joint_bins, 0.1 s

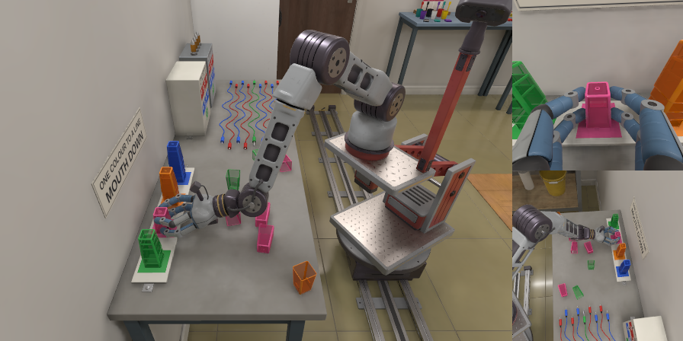R joints -13 53 99 -127 55 -113, 1062 14 47, 84 -47 -28, -49 -87 -1, 30, tips 19 -22 146, 18 23 146, -18 26 147, -18 -24 147. Torso joints 382. Base. Camera 1152 667 680, -39 -69 -61, -87 50 0

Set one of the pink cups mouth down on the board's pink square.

128 128 128 128 128 128 64 128 124 129 128 133 129 128 136 130 128 120 130 128 128 128 128
